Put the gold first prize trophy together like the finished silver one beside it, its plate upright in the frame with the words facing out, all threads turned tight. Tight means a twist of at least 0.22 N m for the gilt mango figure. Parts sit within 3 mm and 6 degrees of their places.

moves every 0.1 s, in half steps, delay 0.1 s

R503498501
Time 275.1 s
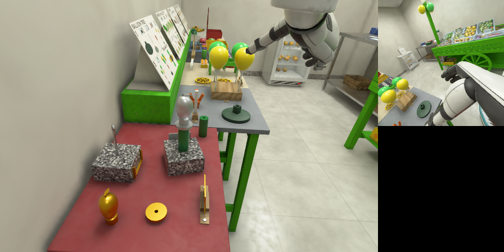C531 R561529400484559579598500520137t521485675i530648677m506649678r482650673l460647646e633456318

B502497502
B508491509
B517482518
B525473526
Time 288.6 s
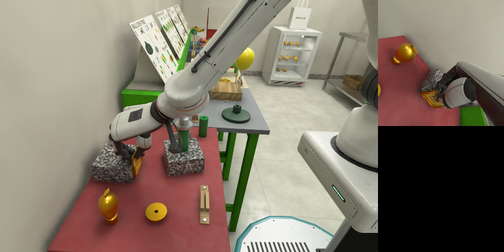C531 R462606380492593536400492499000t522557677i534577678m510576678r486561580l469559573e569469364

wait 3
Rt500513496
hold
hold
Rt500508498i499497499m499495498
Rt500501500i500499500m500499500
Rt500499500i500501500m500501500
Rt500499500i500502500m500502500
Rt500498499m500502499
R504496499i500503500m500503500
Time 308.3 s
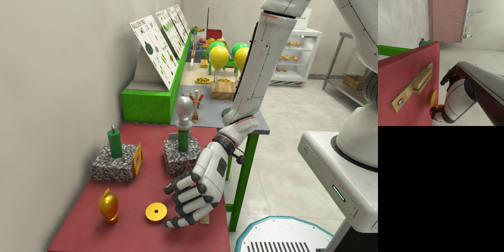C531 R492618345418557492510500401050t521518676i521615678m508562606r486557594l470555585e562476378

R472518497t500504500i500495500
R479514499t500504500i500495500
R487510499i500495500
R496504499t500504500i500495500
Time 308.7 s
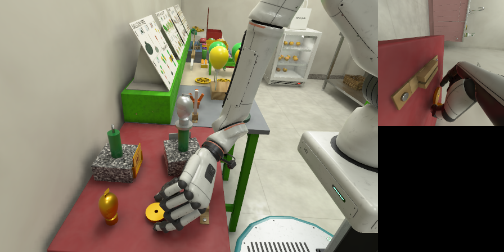C531 R486623344419558492510500401040t521524676i521609678m508562606r486557594l470555585e557481378

R498498501t500504500i500495500
Rt501504500i500495500
Rt500504500i499495500
Rt500499500i499499500
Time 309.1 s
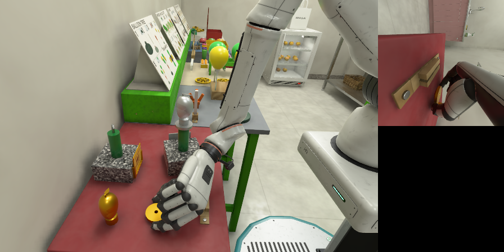C531 R485623344419558492510500401033t521528676i522603678m509562605r486557594l470555585e556481377

Rt500504500i500495499m500500499r500500499l501500499
Rt501510499i502489498m500499495r500500496l501500496
Rt501514498i502486497
Rm500500495r500500496l501501496
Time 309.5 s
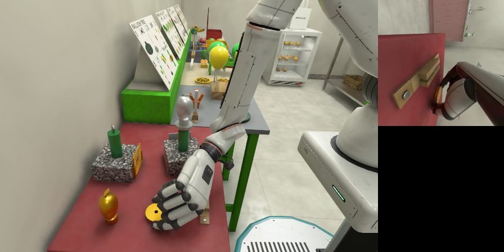C531 R485623344419558492510500401031t521529677i522601678m509561602r486557591l470555582e556481377

Rt501515497i501487497m500500495r500500496l501501496
R502494501i501487498r500501496
R503474503498498501500m500500496r500501496l500501497
R502450506498496501500t501514498m501500496r500501496l500501497
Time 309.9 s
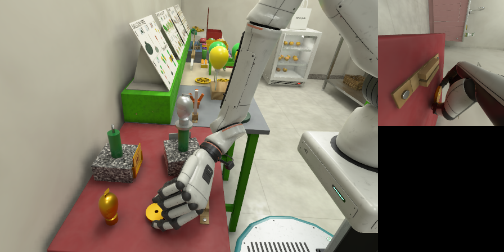C531 R485623344419558491510499401030t521530676i522601678m509561596r486557586l470556578e557481377

R500424515499496502500m501500496r500501496l500501497
R500408523497494505500m500501496r500501496l500501497
R497402528498494507500
R491402529500496508500m500502498r499502498l500501498
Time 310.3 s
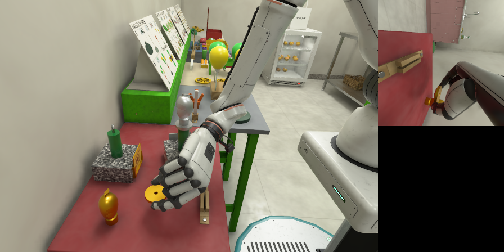C531 R484606347418556487514498401031t521530677i522601678m509562591r486558581l469558574e567472378

R488404532502496508500
R484406535504496509500
R477408539505494511500m500501499r500502499l500501500
R470412545504496509500
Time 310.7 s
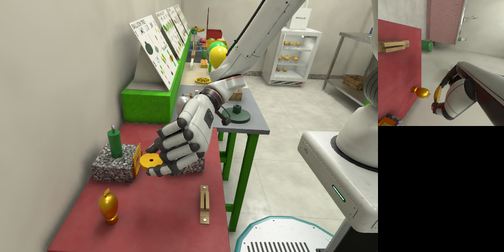C531 R481585354415550485518501402032t521530677i522601678m509564590r486560580l469559572e581462378

R460420552504496507500
R451432556504494507500
R440450565503494503500
R434470571502492499500
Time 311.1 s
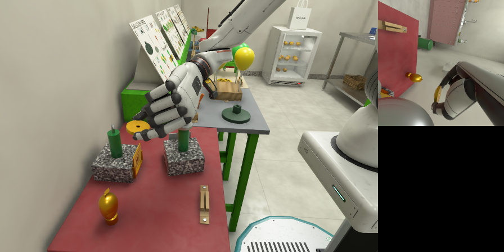C531 R471569365413546483522505403032t521530677i522601678m509565589r486561579l468560572e587460379

R430494572501490496500
R428512573500488494500
R432530565497484490500
R443542558497482488500
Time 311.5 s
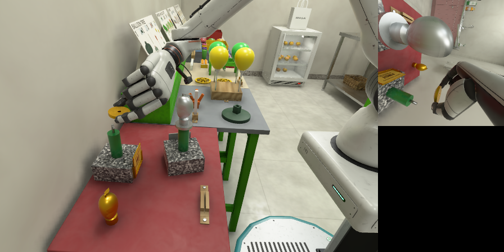C531 R456569380418551475532504405032t521530677i522601678m509565589r486561579l468560572e574469388

R461540541499482488500
R479528522502486491500
R492512508503494495500
hold
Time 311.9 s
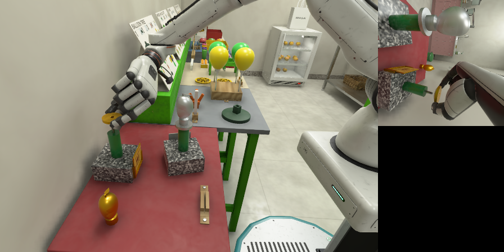C531 R448578387427558463544499410032t521530677i522601678m509564589r486561579l468560572e560485398

R501496498501502502500
hold
R502498499
R500502500
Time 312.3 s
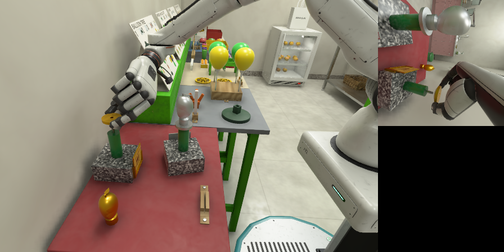C531 R448578387427558464544499410032t521530677i522601678m509564589r486561579l468560572e559486398

R498506501
R499508498
R501508498
R502508499
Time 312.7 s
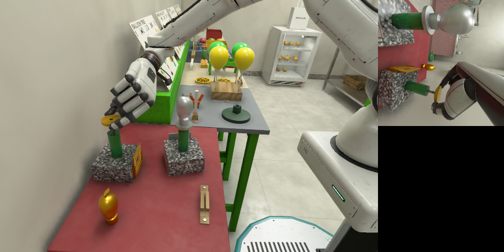C531 R448579387426558464544500410032t521530677i522601678m509564589r486561579l468560572e559487398

R502508499
R502508499
R502510499
R502510499
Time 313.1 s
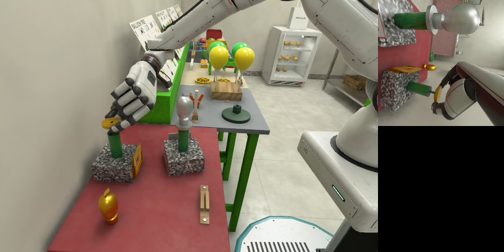C531 R448582387426557464544500410032t521530677i522601678m509564589r486561579l468560572e558488398

R502508499
R502508499
R502510499
R502512499
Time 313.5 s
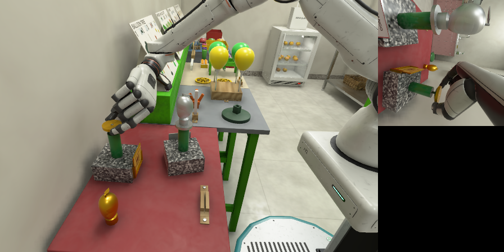C531 R448584387426557464544500410032t520530676i521601678m509564589r486561579l468560572e557489399

R502496499
hold
hold
hold
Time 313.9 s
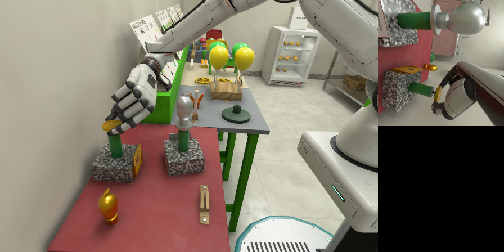C531 R448584387426557464544500410032t521530677i522601678m509564589r486561579l468560572e557489399

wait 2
R502510499
R501520498
R501516498
hold
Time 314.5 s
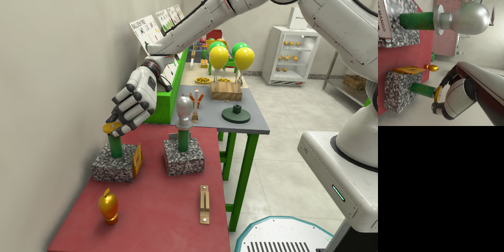C531 R448586387427558464544499410032t521530677i522601678m509564589r486561579l468560572e556490399

hold
R502498499t501511498i501490498
R502498499502498499500t500504500i500496500
Rt500499500i500501500
R502498499500500500500t500499500i500501500
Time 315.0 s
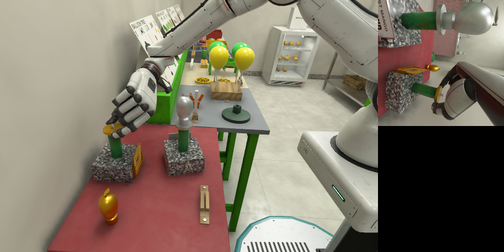C531 R448587387427558464544500410032t521530677i521602678m509564589r486561579l468560572e556490399

Rt500498500i500502500
R506496500t500498500i500502500
R520484505t500495500i500506500m500499503r500499502l500499502
R532468510t500493500i500509500m500499508l500500504
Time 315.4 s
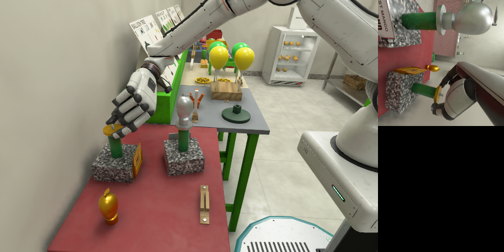C531 R448587387427558464544500410036t521527677i521604678m509565589r486561579l468560572e556490399

R529444492505498503500m500499508r500497508l501498505
R518434466507494504500m499500509r500498506l502497508
R502442435508490506500m499499507
R489464416507486504500m500499506r500500503l500500502
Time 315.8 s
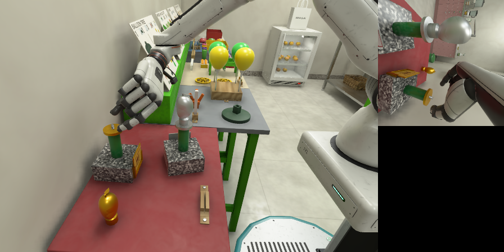C531 R453576385426557465545504411046t521521677i521613678m509563598r486558587l469557579e563481396

R485482405507482502500m500499504r500500503l500500503
R488496406504482501500r500500503
R492510405502482501500r500500503
R497522408502484499500r500500503l501499501
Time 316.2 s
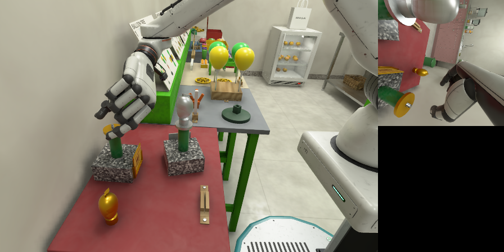C531 R450572366429558459555509417046t521520677i521613678m509562605r486558590l469556583e562478387

R507536416501486496500
R515550424500486492500r500499502
R530564447501490487500
R540572471500496485500
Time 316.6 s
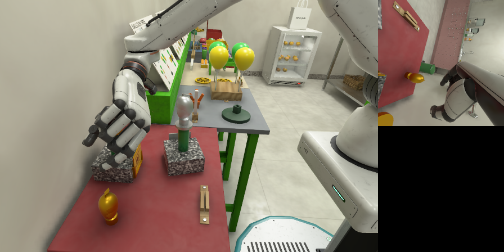C531 R452580347436561452565508424046t521520677i521613678m509562605r486557593l470555585e557482380

R544576495500500484500
R538570513500504485500
R524556514501502489500
R510540508500500494500
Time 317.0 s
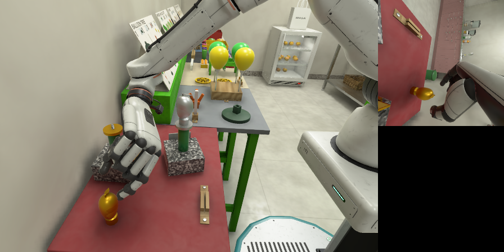C531 R460597344444568453565501424046t521520677i521613678m509562605r486557594l470555585e553486380

R502522501501500496500
R502506501
hold
hold
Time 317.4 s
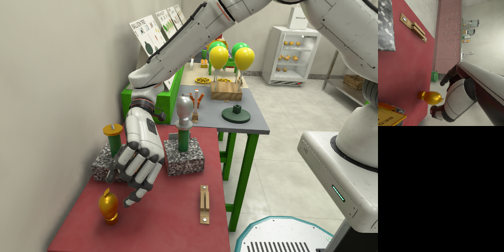C531 R462603345446570453565499424046t521520677i521613678m509562605r486557594l470555585e551489381

R492510492t500503500i500497500
R483522484t500506500i500495500
R480528480i500495500
R481524484t500505500i500494500
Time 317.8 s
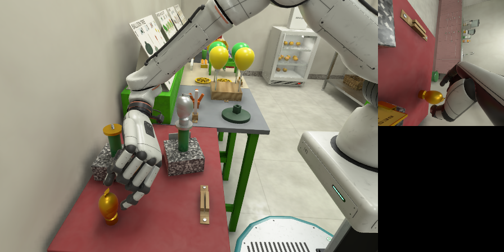C531 R460606343446570453566499425042t521523677i521610678m509562605r486557594l470555585e549492380

R487516489t500504500i500494500
R492510492t500504500i500494500
R497504495t500505500i499494500
Rt500505500i499494500
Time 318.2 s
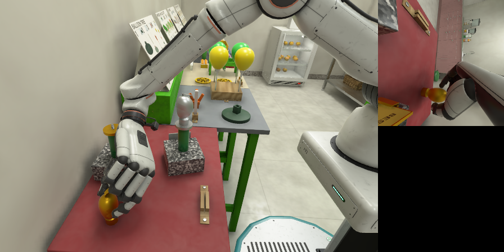C531 R456610340446570453566499424033t521529677i522603678m509562605r486557594l470555585e546496379

Rt500505500i500493500
R502498501t501500500i500493500
Rt500503499i500495499
Rt500508498i501492498m500500498r500501497l500501498
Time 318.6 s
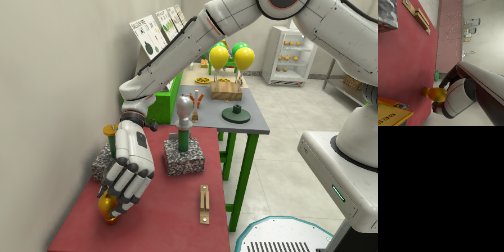C531 R456610340446570453565500424027t521532677i521598679m509562605r486557594l470555585e546496379

Rt501514497i502489497m500500495r500500496l501500496
Ri502488497r500500496l501501496
Rm500500495r500500496l501501496
Rm500500496r500500496l501501496
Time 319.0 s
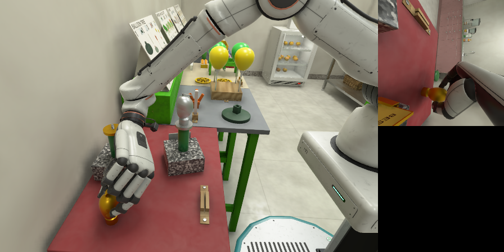C531 R456610340446570453565500424026t521533676i522597678m509562601r486557590l470556581e546496379

R502494501m500500496r500500496
R502476506500502500500m500500496r499501496l500501497
R500454515499502498500m500500496r499501496l500501497
R498436532499506496500m500500496r500501496l500501497
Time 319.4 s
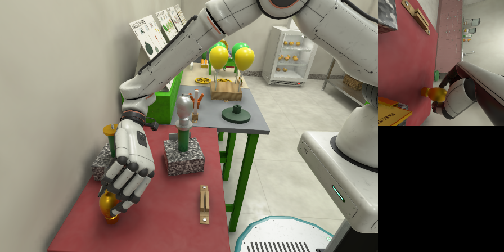C531 R456609341446570453565500424026t522533676i522597678m509562595r486557585l470557577e547495379

R496428549499508496500m500501496r500501497l500501497
R496424557499508496500
R494426557499508498500m500502498r499502498
R492424556500510500500
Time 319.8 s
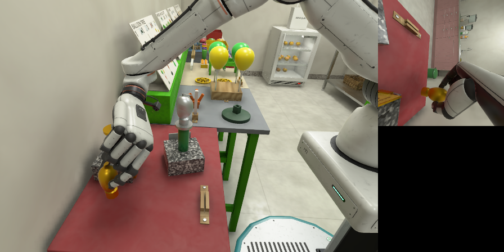C531 R455594350446571456561497421026t522533676i522597678m509563590r486558581l469559573e552488382

R493420553501508502500
R493422553501508504500r500502499
R492424558501510504500
R490432565501510504500
